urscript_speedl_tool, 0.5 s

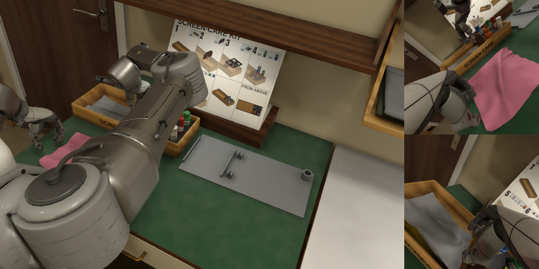R -172 713 947, 0 100 0, 27 0 96, 46, tips 13 19 134, 26 82 136, 7 82 135, -11 43 72. L -424 736 769, -3 100 -6, -53 -7 -84, 40, tips 14 -23 134, 26 -79 136, 7 -79 135, -11 -43 71. Base. Camera 800, 6 65 76, 100 -9 0

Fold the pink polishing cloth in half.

speedl(in_tool([-0.021, -0.091, -0.052, 0.00, 0.00, 0.00]), a=5) # right
rq_move(157) # right
set_thumb([-0.001, -0.001, 0.000]) # right
set_index([0.000, 0.000, 0.000]) # right
set_middle([0.000, 0.002, 0.000]) # right
set_ring([0.000, 0.000, 0.000]) # right
speedl(in_tool([-0.001, -0.017, 0.002, 0.05, -0.01, 0.00]), a=5) # left
rq_move(157) # left
set_thumb([0.000, 0.000, 0.000]) # left
set_index([0.000, 0.000, 0.000]) # left
set_middle([0.000, 0.000, 0.000]) # left
set_ring([0.000, 0.000, 0.000]) # left
set_base([0.000, 0.000, 0.000])
